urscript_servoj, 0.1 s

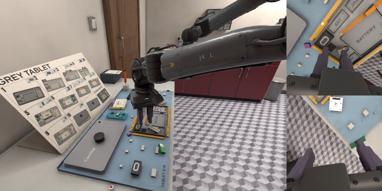R joints -58 -6 12 123 -35 -52 -30, 109 -213 144, 18 21 -96, 76 -65 0, 94. L joints -7 11 -36 87 -15 -76 -17, 284 88 60, -1 3 -100, -93 -37 0, 27. Torso joints 727. Base. Camera 254 511 395, 7 -88 -47, -100 -8 -1
servoj([-1.0045, -0.0978, 0.2081, 2.1439, -0.6070, -0.9038, -0.5290]) # right
rq_move(0) # right
servoj([-0.1263, 0.1930, -0.6281, 1.5250, -0.2565, -1.3311, -0.2918]) # left
rq_move(181) # left
set_torso([0.727])
set_base([0.000, 0.000, 0.0000])

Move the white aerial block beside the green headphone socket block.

servoj([-1.0051, -0.0981, 0.2073, 2.1438, -0.6053, -0.9033, -0.5304]) # right
servoj([-0.1784, 0.2105, -0.6765, 1.5917, -0.0595, -1.3643, -0.0971]) # left
set_base([0.000, 0.000, -0.0001])
